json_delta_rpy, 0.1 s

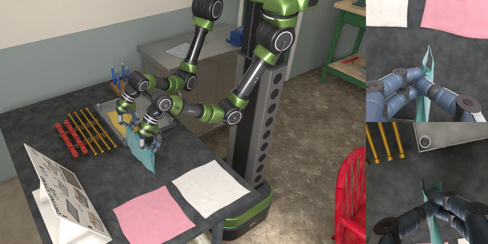R 635 -94 976, 1 0 -100, -99 12 -1, 0, tips 0 6 140, 12 9 145, -12 15 145. L 635 105 975, 0 0 -100, 100 0 0, 0, tips 0 -6 140, 12 -15 146, -12 -10 144. Base. Camera 1113 1041 1918, -46 -65 -61, -82 57 0

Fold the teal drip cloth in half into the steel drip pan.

{"right": {"position": {"x": -18.3, "y": -0.3, "z": 1.6}, "rotation": {"roll": 0.2, "pitch": 0.0, "yaw": -0.7}}, "left": {"position": {"x": -17.8, "y": 0.1, "z": 1.7}}}
